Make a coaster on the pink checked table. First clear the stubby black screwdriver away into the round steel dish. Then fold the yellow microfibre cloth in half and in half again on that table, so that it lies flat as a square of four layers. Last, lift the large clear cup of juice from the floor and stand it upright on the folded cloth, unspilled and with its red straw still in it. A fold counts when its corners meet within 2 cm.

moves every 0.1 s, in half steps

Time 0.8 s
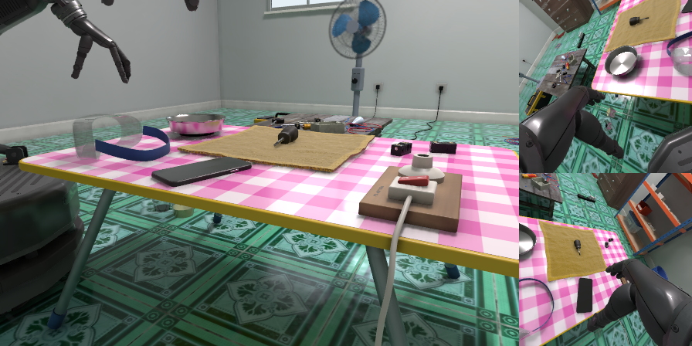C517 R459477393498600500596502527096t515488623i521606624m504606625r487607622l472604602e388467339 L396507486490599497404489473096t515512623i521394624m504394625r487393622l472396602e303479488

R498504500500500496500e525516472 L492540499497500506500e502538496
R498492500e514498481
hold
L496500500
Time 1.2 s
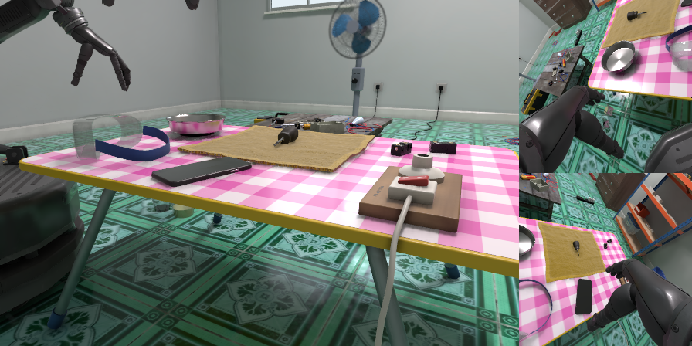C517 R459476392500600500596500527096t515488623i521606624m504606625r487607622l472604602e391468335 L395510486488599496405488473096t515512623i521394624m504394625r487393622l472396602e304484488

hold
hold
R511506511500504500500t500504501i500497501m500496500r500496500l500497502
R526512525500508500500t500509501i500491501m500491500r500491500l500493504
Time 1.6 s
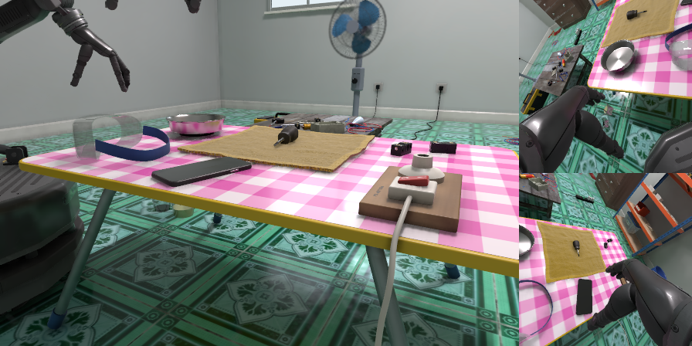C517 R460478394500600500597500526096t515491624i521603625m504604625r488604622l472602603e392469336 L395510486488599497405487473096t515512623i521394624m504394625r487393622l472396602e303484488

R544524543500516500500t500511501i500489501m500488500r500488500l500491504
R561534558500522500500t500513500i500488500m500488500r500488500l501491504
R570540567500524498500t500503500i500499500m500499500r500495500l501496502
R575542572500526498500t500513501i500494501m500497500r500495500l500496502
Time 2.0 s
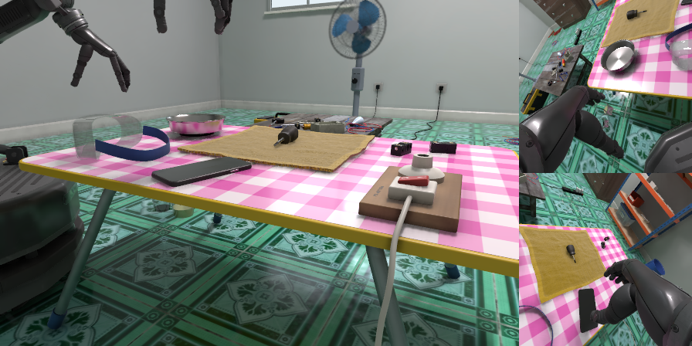C517 R473485405500600500599500511076t515502624i521593626m504594625r488592622l472593608e403474347 L395510486488599497405487473096t515512623i521394624m504394625r487393622l472396602e303484488

R577544574500526498500t500504500i500496500m500495500l500497501
R577544574500526500500i500498500m500495500r500497500l500497501
R575544572500526500500i500499499m500497500
R575544572500528498500t500507500i500498500m500498500
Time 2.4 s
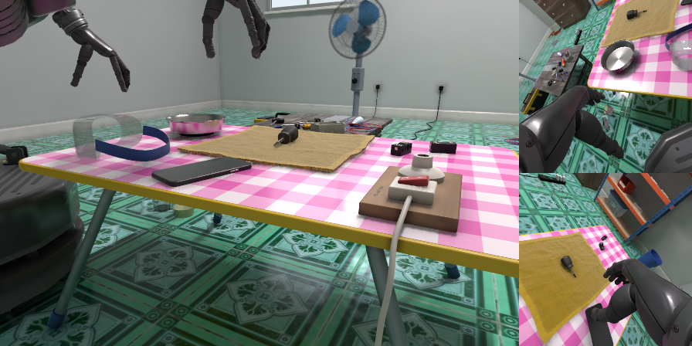C517 R488494419499600500600501493066t515507625i521588626m504588625r488588622l472590609e414478367 L395510486488599497405487473096t515512623i521394624m504394625r487393622l472396602e303484488

R573546572500528498500t501518499i500492500m500495500
R573552572500528498500t500498500i500499500m500499500
R567560569500526498500i500502500m500501500
R562568566500526498500e536480580
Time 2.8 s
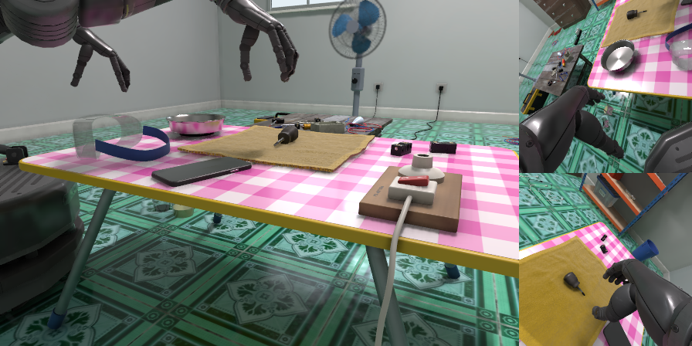C517 R503505434499600500597501475063t515509625i521586626m504587625r488588622l472590609e421478386 L395510486488599496405487473096t515512623i521394624m504394625r487393622l472396602e303484488

R552574560500526498500e537472570
R545574551500524498500e531472569
R532562539500520498500t500499500
R520544526502514498500
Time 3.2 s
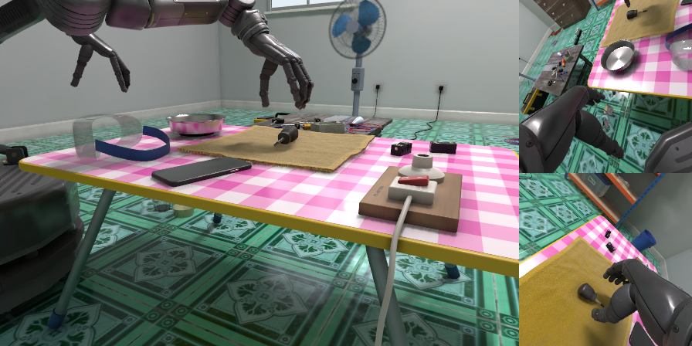C517 R511519443500600499592500461066t515507625i521587626m504587625r488588622l472590609e428472400 L395510486488599496405487473096t515512623i521394624m504394625r487393622l472396602e303484488

R509522513
hold
R500500500500502500500
hold
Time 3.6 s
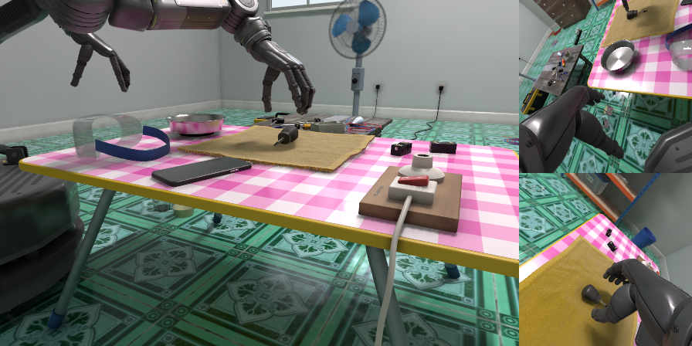C517 R512521444500600500591500458066t515506625i521587626m504587625r488588622l472590609e428471403 L395510486488599496405487473096t515512623i521394624m504394625r487393622l472396602e303484488

R498498500500500500500
hold
R498500498t500502500i500499500m500497500r500497500l500497500
R502510500500504500500t500504500i500497500m500495500r500495500l500495500
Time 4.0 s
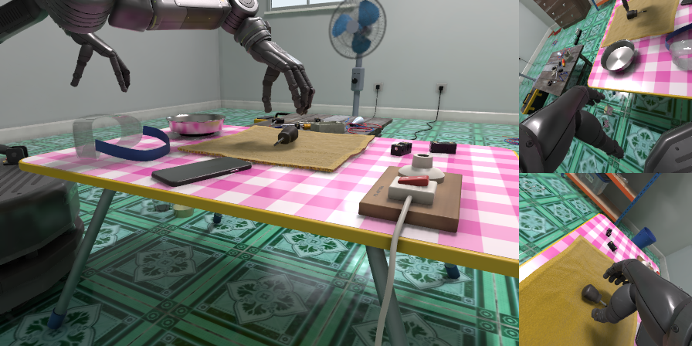C517 R512521444500600500591500458064t515507625i521587626m504586625r488587622l473587609e428471403 L395510486488599496405487473096t515512623i521394624m504394625r487393622l472396602e303484488

R506524501500508500500t500504500m500495500r500495500l500495500
R508538503500510500500t500504500i500497500m500495500r500495500l500496500
R506548501500512500500t500504500i500496500r500496500
R504546502t500504500
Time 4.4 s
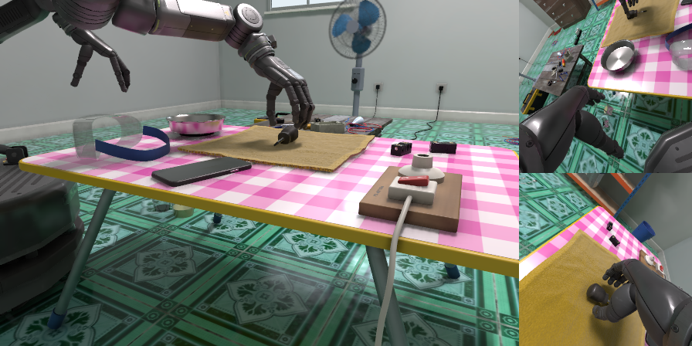C517 R514530445500600500588500452054t515512625i521582626m504580625r488580622l472582609e429470408 L395510486488599496405487473096t515512623i521394624m504394625r487393622l472396602e303484488

R502534500t500499500i500501500
R500526500t500505499i500497499m500498499
R498520498t500501500i500498500m500499500
R498510498t500505500i500497500m500499500
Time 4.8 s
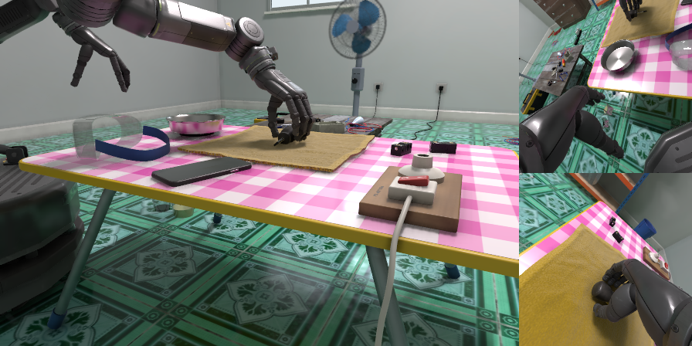C517 R514535445500600500588500452049t515515624i521580625m504578625r488580622l472582609e429468411 L395510486488599496405487473096t515512623i521394624m504394625r487393622l472396602e303484488

Rt500499500i500499500m500501500
R498498500m500501500
hold
Ri500501500
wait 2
R498494500
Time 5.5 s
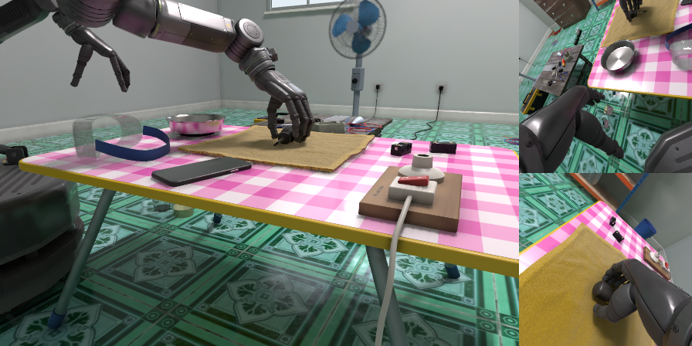C517 R514536445500600500588500452050t515514624i521579625m504579625r488580622l472582609e429468411 L395510486488599496405487473096t515512623i521394624m504394625r487393622l472396602e303484488

hold
hold
hold
R500498498t500503500i500497500m500497500r500497500l500497500
Rt500505500i500495500m500495500r500495500l500495500
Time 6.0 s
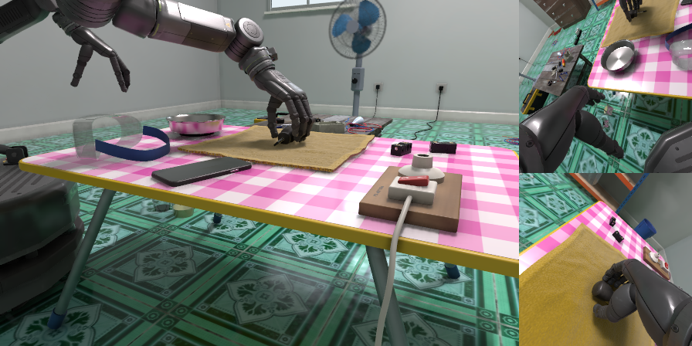C517 R514535445500600500588500452049t515515624i521579625m504579625r488579622l472581609e429468411 L395510486488599496405487473096t515512623i521394624m504394625r487393622l472396602e303484488

R500498500t500505500i500495500m500495500r500495500l500495500
Rt500504500i500495500m500495500r500495500l500495500
Rt500504500i500495500m500495500r500495500l500495500
Ri500495500m500495500r500495500l500495500
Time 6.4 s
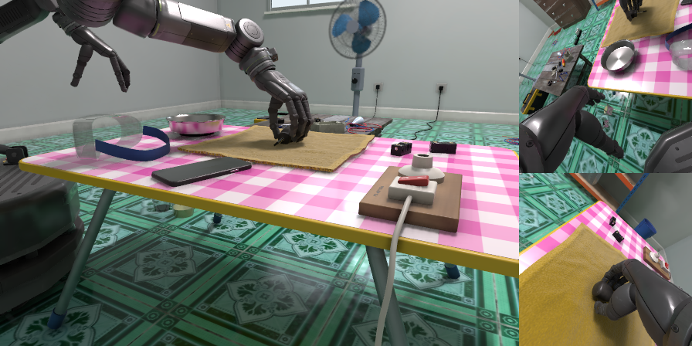C517 R514535445500600500588500452036t515521624i521572625m504572625r488572622l472574609e429468411 L395510486488599496405487473096t515512623i521394624m504394625r487393622l472396602e303484488

Rt500504500i500495500m500495500r500495500l500495500
Rt500504500i500495500m500495500r500495500l500495500
Rt500501500i500500499m500495500r500495500l500495500
Rt500505499i500497499m500499499r500495500l500495500
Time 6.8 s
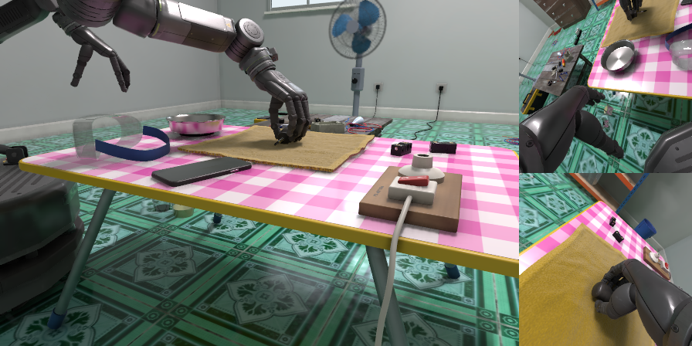C517 R514535445500600500588500452031t515522625i521569626m504567626r488567622l472569609e429468411 L395510486488599496405487473096t515512623i521394624m504394625r487393622l472396602e303484488

Rt501515496i500492498m500498498
Rt502525493i500487497m500496498r500497499
Rt502525492i499487496m500494498r500495498
Ri499485496m500493498
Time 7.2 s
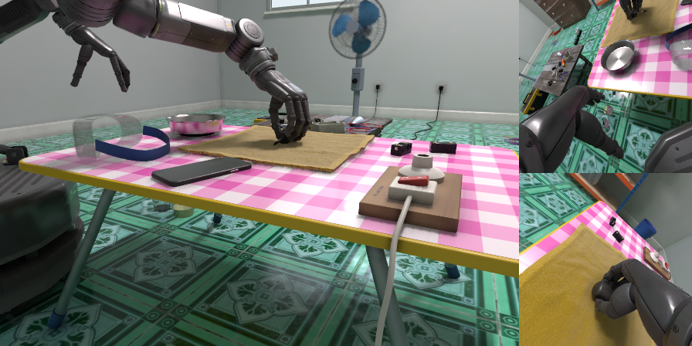C517 R514535445500600500588500452028t516525624i521568625m504567625r487565622l472565609e429468411 L395510486488599496405487473096t515512623i521394624m504394625r487393622l472396602e303484488

Rt501524493
R498490500r501497499
R494480501
R487462507
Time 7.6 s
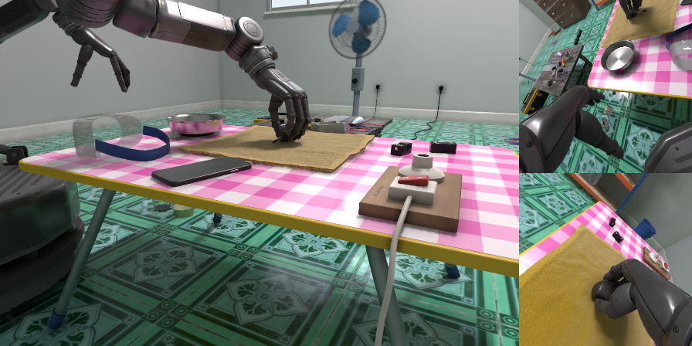C517 R514534445500600500588500452027t516525624i521568625m504566625r488564622l472565609e429469410 L395510486488599496405487473096t515512623i521394624m504394625r487393622l472396602e303484488

R479444512
R466434521
R453434529498494500500
R438450540498486500500e478524484
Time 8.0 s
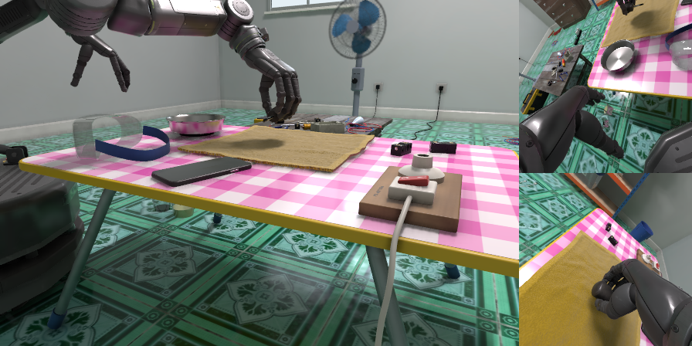C517 R507523449500600500588500453027t516525624i521568625m504566625r488564622l472565609e426473407 L395510486488599496405487473096t515512623i521394624m504394625r487393622l472396602e303484488

R429466545500476500500
R423484549500472500500
R423494549500470500500
R421498550500470502500
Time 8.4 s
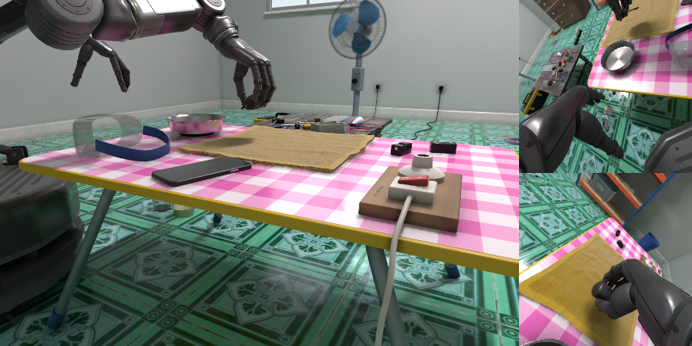C517 R495518457501600500594499466027t516525624i521568625m504566625r488564622l472565609e419479404 L395510486488599496405487473096t515512623i521394624m504394625r487393622l472396602e303484488

R421500550500468502500t499524492
R421500550500468500500
R421500548500470500500
R421500548502470500500e476514496
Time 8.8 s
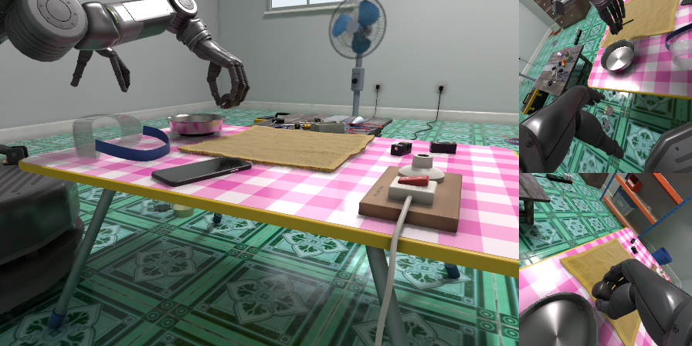C517 R477519468501600499600499490027t515525624i521568625m504567625r488565622l472565609e412483403 L395510486488599496405487473096t515512623i521394624m504394625r487393622l472396602e303484488

R421500548502470502500e478510496
R423500547500470502500e480510500
R429498545500472500500e481510504
R442500538500478500500
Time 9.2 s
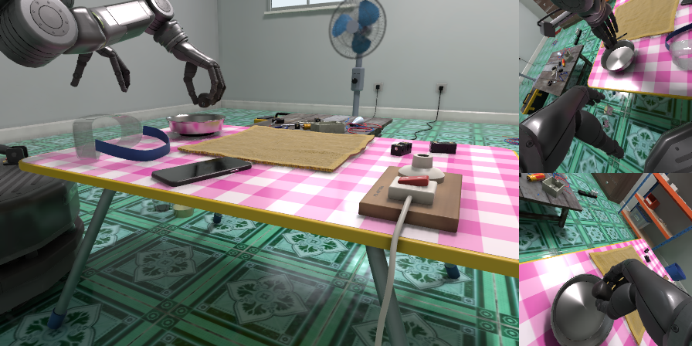C517 R462519478500600500599500511027t515525624i521568625m504567625r488565622l472565609e408485402 L395510486488599496405487473096t515512623i521394624m504394625r487393622l472396602e303484488

R457500528500484500500
R474498516500490500500
hold
hold
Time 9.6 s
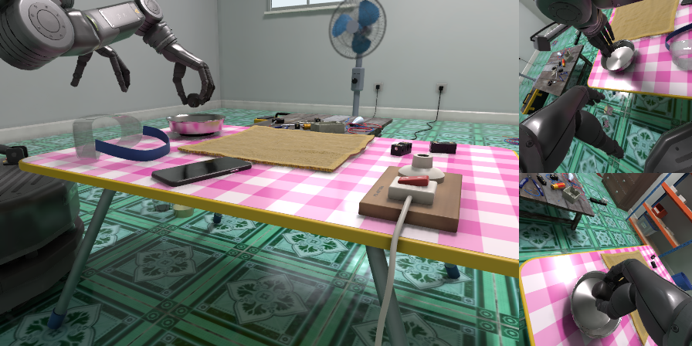C517 R456520482500600499598500519027t515525624i521568625m504567625r488565622l472565609e406486403 L395510486488599496405487473096t515512623i521394624m504394625r487393622l472396602e303484488

R500496500
hold
R500498500
R500510500
R500522502502500500500
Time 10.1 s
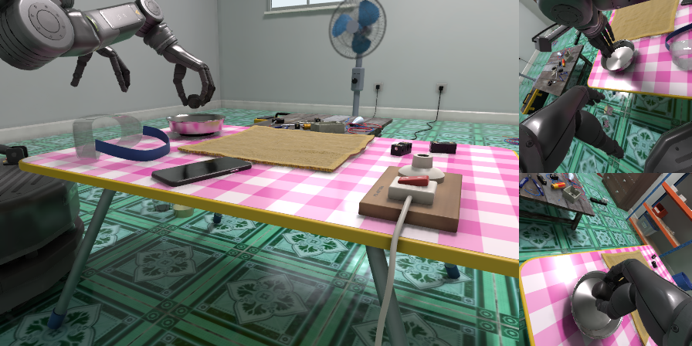C517 R456521482500600500598500518027t515525624i521568625m504567625r488565622l472565609e406486403 L395510486488599496405487473096t515512623i521394624m504394625r487393622l472396602e303484488

R500536502
R500540502
R500536500
R500526500
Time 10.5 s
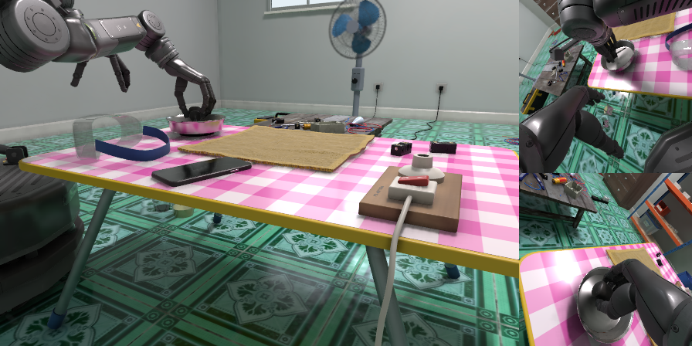C517 R456529482500600500598500518027t515525624i521568625m504567625r488565622l472565609e404487403 L395510486488599496405487473096t515512623i521394624m504394625r487393622l472396602e303484488

R500520500
R498516500
hold
hold
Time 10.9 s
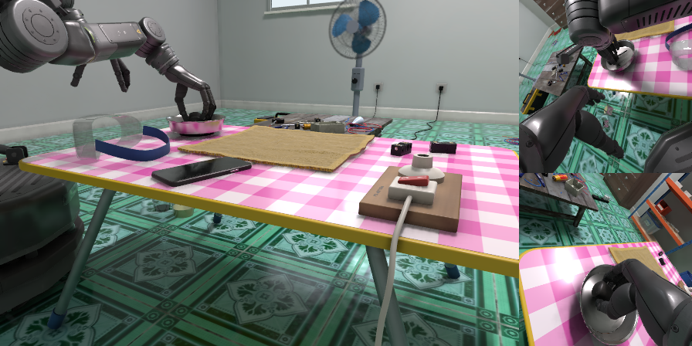C517 R456532482500600500598500518027t515525624i521568625m504567625r488565622l472565609e404487403 L395510486488599496405487473096t515512623i521394624m504394625r487393622l472396602e303484488

R500498500
hold
hold
Rt500512497i500492498m500497499r500498499 Lt500495501i500505501m500506500r500506500l500504502
Rt499500500i500499500m500499500r500499500 Lt500489501i500511501m500511500r500511500l500508504
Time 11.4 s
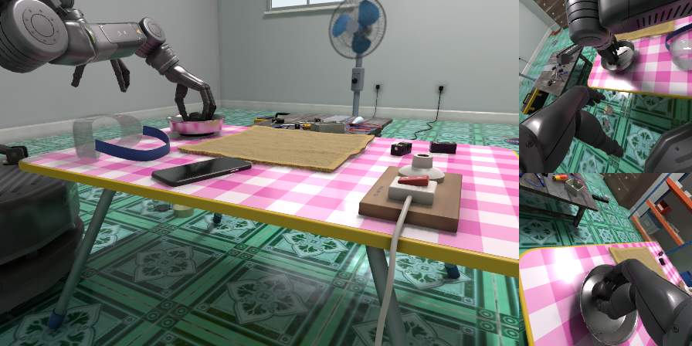C517 R456532482500600500598500518028t515525624i521568625m504567625r488565622l472565609e404487403 L395510486488599496405487473096t515511623i521396625m504395625r487395622l472397603e303484488

Rt500499500i500501500m500501500r500501500l500501500 Lt500488501i500512501m500512500r500512500l500507504
Rt500499500i500502500m500502500r500502500l500502500 Lt500488500i500512500m500512500r500512500l500505502
Rt500499500i500503500m500503500r500503500l500503500 Lt500488500i500511500m500512500r500512500l501506503
Rt500498500i500503500m500503500r500503500l500504500 Lt500488500i500511500m500512500r500512500l501508503
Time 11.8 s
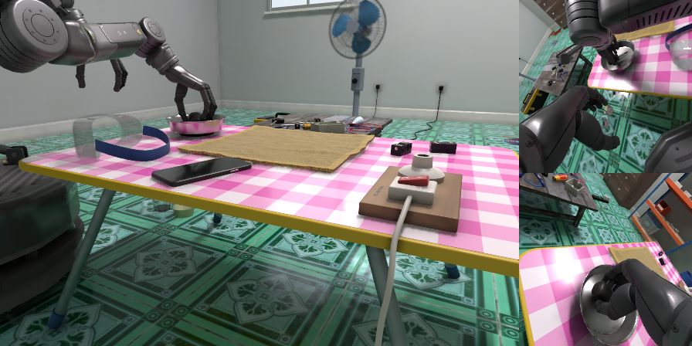C517 R456532482500600500598500518034t515522624i521571625m503569625r487568622l472567609e404487403 L395510486488599496405487473063t515492624i521415626m504414625r488414622l472407608e303484488

Rt500496500i500505500m500506500r500508500l500510500 Lt500488500i500511500m500512500r500512500l500512502
Rt500497500i500503500l500510500 Lt500489500i500511500m500512500r500512500l500514501
Rr500505500 Lt500499500i500501500m500501500r500506500l500510500
Lt501489498i500507499m500503499r500504500l500507500
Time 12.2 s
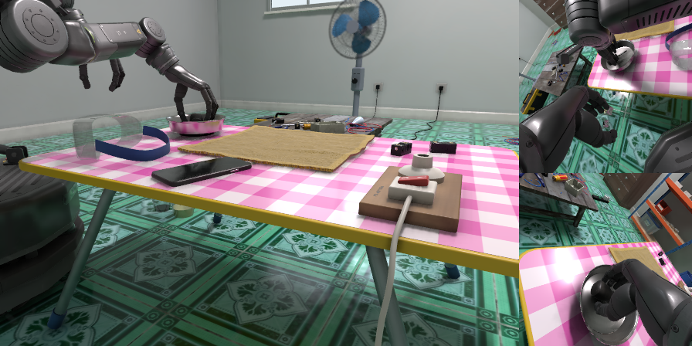C517 R456532482500600500598500518041t515519624i521575625m503575625r487575622l472577609e404487403 L395510486488599496405487473044t515483624i521424626m504424625r488426622l473423609e303484488

Lt500498500i500503500m500503500l500502500
Lt500497500i500503500l500502500
Lt500492499i500505499m500503500
Lt499500500i500500499m500501500
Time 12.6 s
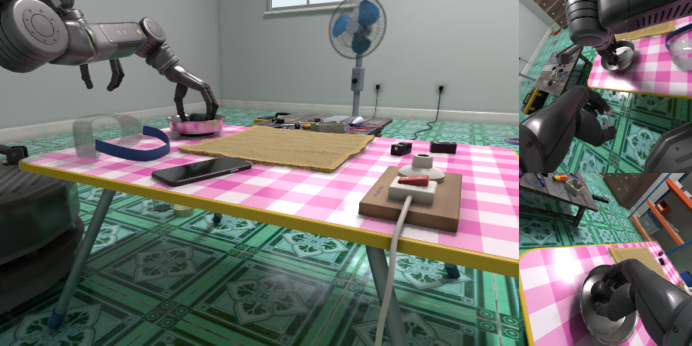C517 R456532482500600500598500518041t515519624i521575625m503575625r487575622l472578609e404487403 L395510486488599496405487473030t515474624i521430625m504428625r488427622l472425609e303484488

Li500499500
hold
hold
R500500498 Lt500501500
R500490498
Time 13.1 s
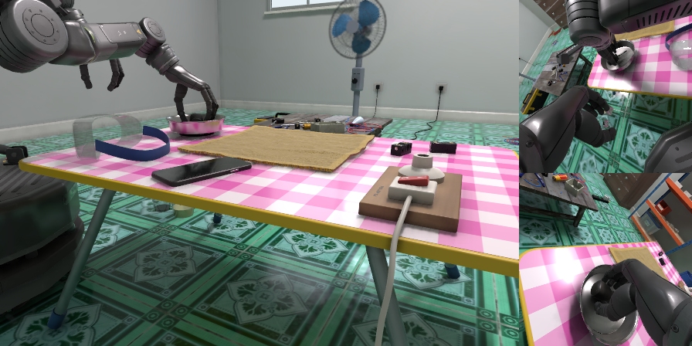C517 R456532482500600500598500518041t515519624i521575625m503575625r487575622l472578609e404487403 L395510486488599496405487473035t515479624i521428625m504428625r488427622l472425609e303484488

R498472498e510494497
R500444500500498500500 L507498495500502498500e511506511
R502416498 L521496490500506498500e531518527
R515402487500502502500 L546496480500512498500e565536549
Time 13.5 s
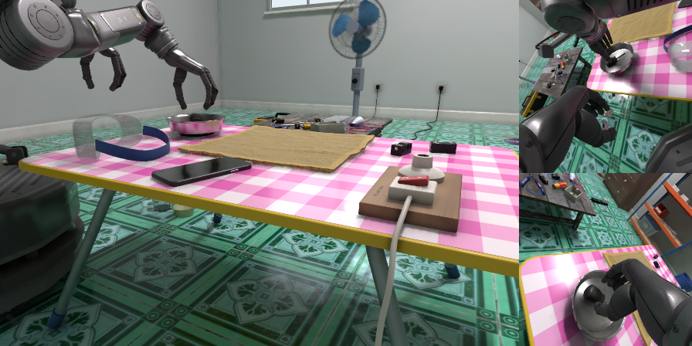C517 R457520482500600500598500519041t515519624i521575625m503575625r487575622l472578609e406486403 L398510485489599497404488475036t515479624i521428625m504428625r488427622l472425609e305485490

R539404472500506500500 L571494471500518498500e602544568
R563430452500508500500 L590494463500522496500e631542579
R581460436502512500500 L599492460500524496500e643530581
R590484429504516498500 L601494458498526496500e645516575
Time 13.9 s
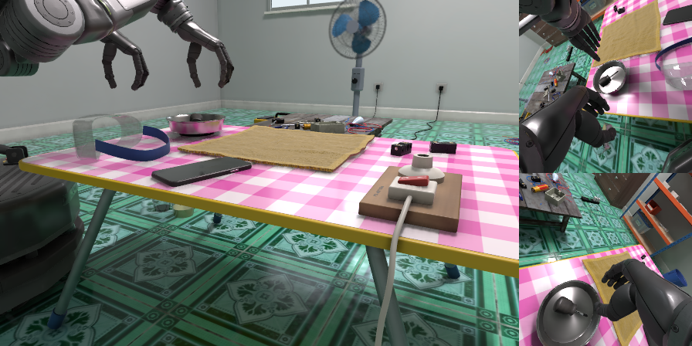C517 R470508472500600501599500512041t515519624i521575625m503575625r487575622l472578609e413483400 L416509478491600499401490490036t515479624i521428625m504428625r488427622l472425609e329493505

R594492427504518498500 L603492456498526496500e644500569
R594494429502516498500 L603492456499526494500e642484564
R594492429502516498500e536476465 L603490458499526494500e637470558
R592494427502518496500e536474465 L603492458498526496500e625464539
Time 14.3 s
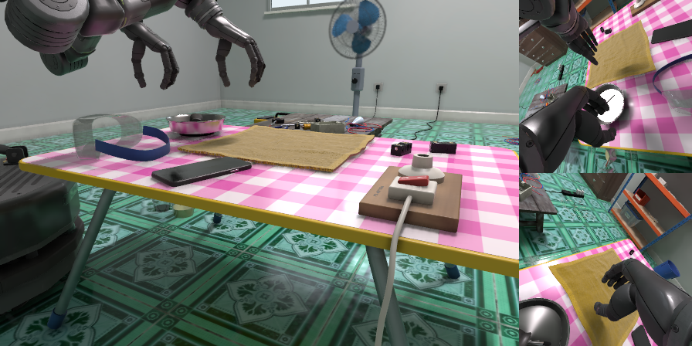C517 R489507458501600503600499501041t515519624i521575625m503575625r487575622l472578609e420479393 L437508470493600501401493509036t515479624i521428625m504428625r488427622l472425609e358491517

R592494427504518496500 L603492458496526496500e606468507
R592494429504516498500 L603494456497528494500e588472485
R594494429502516498500 L603500454497528494500
R594494429502518498500 L601510456499528494500
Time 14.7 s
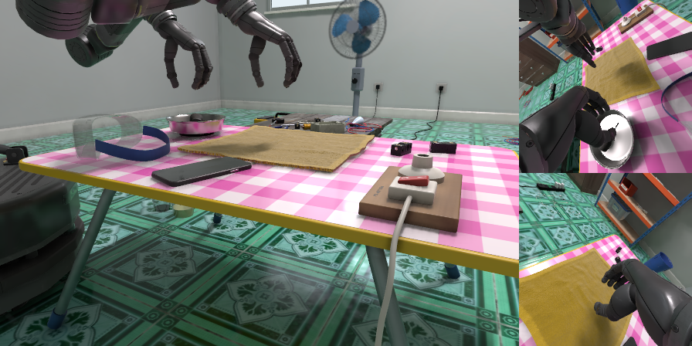C517 R508507443502600505599498489041t515519624i521575625m503575625r487575622l472578609e426474388 L458509461496600501404496527036t515479624i521428625m504428625r488427622l472425609e377484516

R592494429502518496500 L599524458497526494500
R592496427504516496500 L593538459497526494500
R592500429502516496500 L584546462497526494500
R581522438502514498500 L569546469499522494500e549468471
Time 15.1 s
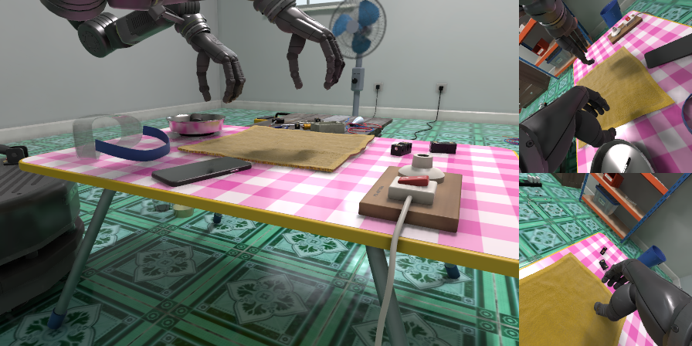C517 R527507429504600507597497477041t515519624i521575625m503575625r487575622l472578609e433468388 L476517454498600501410498543036t515479624i521428625m504428625r488427622l472425609e390478510

R561552454502510498500 L549536477499516494500e542468486
R537568472 L528522485498510496500e529476495
R515560487 L511508493e514488497
R502538498 L500500496
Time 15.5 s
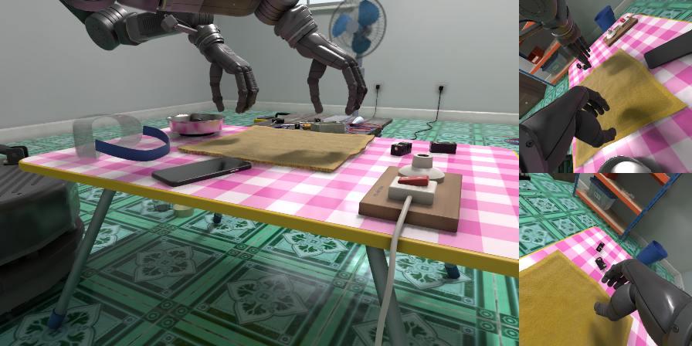C517 R534520423505600508597497474041t515519624i521575625m503575625r487575622l472578609e436464391 L482521452500600501413500549036t515479624i521428625m504428625r488427622l472425609e396473508

hold
R496502504
R496498502
hold
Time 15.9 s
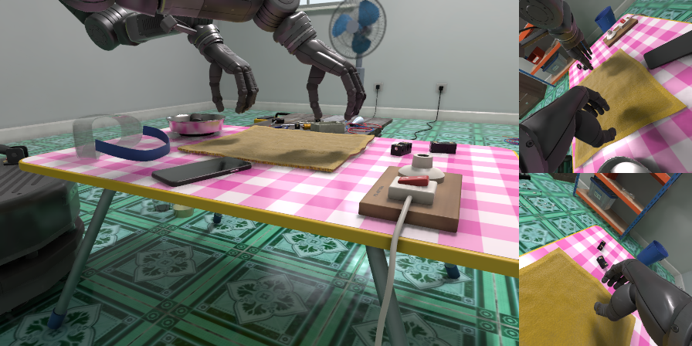C517 R534521424505600508597497475041t515519624i521575625m503575625r487575622l472578609e436464392 L482521451500600500413500549036t515479624i521428625m504428625r488427622l472425609e396473508

hold
hold
L498496500
L498494500
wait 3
R498510500498502500500 L498514502e506494505
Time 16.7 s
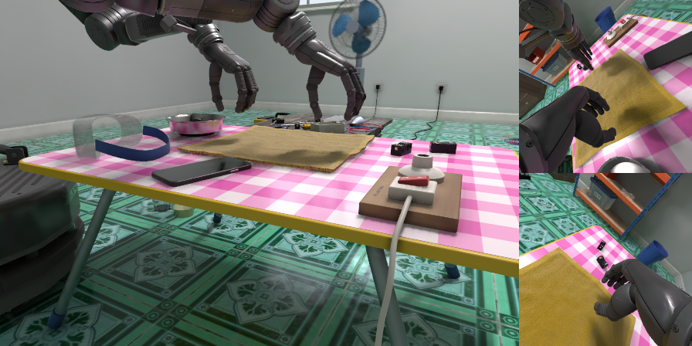C517 R534521424505600508597497475041t515519624i521575625m503575625r487575622l472578609e436464392 L482521451500600500413500549036t515479624i521428625m504428625r488427622l472425609e396473508

R498528502 L498532502e507492507
R496548502 L498550504e504496500
R496554502500502498500 L500556502e505498494
R496548500 L498552502e509494495
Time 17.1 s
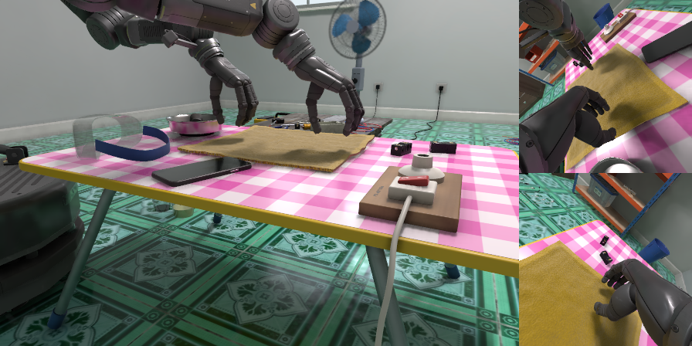C517 R534530424505600507596497473041t515519624i521575625m503575625r487575622l472578609e436464396 L482530451500600500413500549036t515479624i521428625m504428625r488427622l472425609e397472509

R498536500 L498540502e512488499
R498524500 L500526502e512488499
R496516502 L498518500e510492497
R494508499 L498508500
